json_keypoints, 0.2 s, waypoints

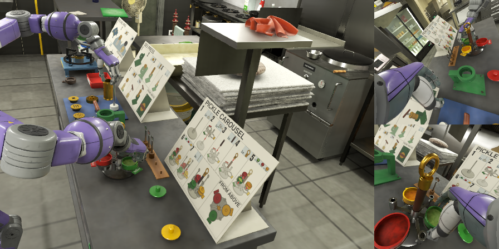R 516 -194 65, -3 20 -98, 95 30 3, 68, tips 15 5 125, 24 88 126, 6 88 126, -10 41 64. L 538 222 202, 0 0 -100, -66 75 -1, 33, tips 15 -23 124, 24 -70 125, 6 -70 125, -10 -40 66. Base. Camera 250 -1068 748, 41 77 -49, 90 -42 11
{"right": {"points": [520.0, -218.5, 182.2, 473.9, -207.3, 63.5, 557.9, -181.1, 66.0], "thumb": [15.0, 4.9, 124.8], "index": [23.9, 87.8, 125.6], "middle": [6.1, 88.1, 125.6], "ring": [-9.8, 40.7, 63.9]}, "left": {"points": [537.6, 222.2, 322.0, 520.7, 241.4, 201.8, 555.4, 201.9, 202.2], "thumb": [14.8, -22.8, 124.0], "index": [23.7, -70.5, 125.3], "middle": [6.0, -70.4, 125.4], "ring": [-9.9, -40.2, 65.8]}, "base": [0.0, 0.0, 0.000]}

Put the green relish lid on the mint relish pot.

{"right": {"points": [520.0, -218.5, 182.3, 473.7, -207.3, 63.6, 558.2, -181.0, 66.1], "thumb": [14.8, 4.9, 124.8], "index": [23.9, 88.0, 125.5], "middle": [6.0, 88.3, 125.7], "ring": [-9.9, 40.3, 65.8]}, "left": {"points": [537.7, 222.2, 322.0, 520.8, 241.4, 201.9, 555.5, 201.9, 202.2], "thumb": [14.9, -22.4, 124.2], "index": [23.6, -70.6, 125.5], "ring": [-9.8, -40.2, 65.9]}, "base": [0.1, 0.0, 0.000]}
